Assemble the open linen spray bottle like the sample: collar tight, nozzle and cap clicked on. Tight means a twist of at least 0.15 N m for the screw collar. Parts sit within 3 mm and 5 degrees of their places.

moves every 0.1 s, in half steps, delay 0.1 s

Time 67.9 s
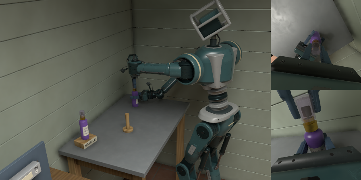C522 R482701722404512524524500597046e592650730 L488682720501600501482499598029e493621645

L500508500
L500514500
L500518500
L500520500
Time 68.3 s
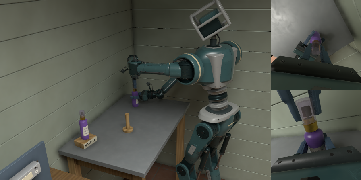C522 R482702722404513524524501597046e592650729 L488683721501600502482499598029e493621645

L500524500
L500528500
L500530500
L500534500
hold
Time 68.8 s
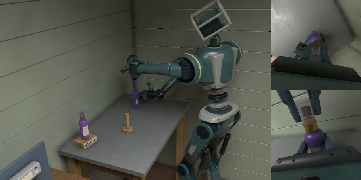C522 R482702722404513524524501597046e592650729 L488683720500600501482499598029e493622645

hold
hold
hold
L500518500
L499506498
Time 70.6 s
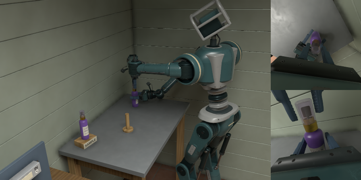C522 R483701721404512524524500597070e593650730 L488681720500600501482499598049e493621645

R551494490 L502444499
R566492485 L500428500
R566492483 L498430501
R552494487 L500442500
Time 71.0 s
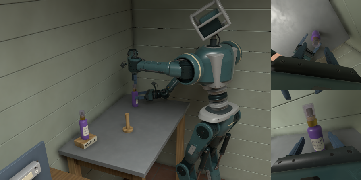C522 R495700718404512524524501597079e599648739 L488668720500600502483498598060e492614644

R533496493 L500462500
R516498498 L500482500
hold
hold
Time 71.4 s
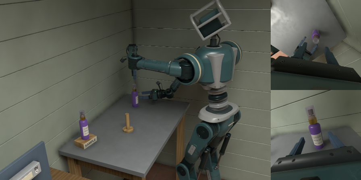C522 R499699717404512524524500597079e601648741 L488663720500600502483498598060e493612645

hold
hold
hold
hold
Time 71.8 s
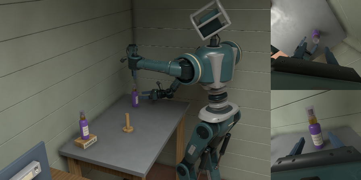C522 R499699717404512524524500597079e601648741 L488663720500600502483499598060e493612645

hold
hold
hold
hold
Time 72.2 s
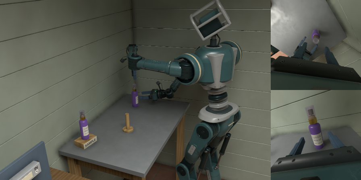C522 R499699717404512524524500597079e601648741 L488663720500600502483499598060e493612645

done
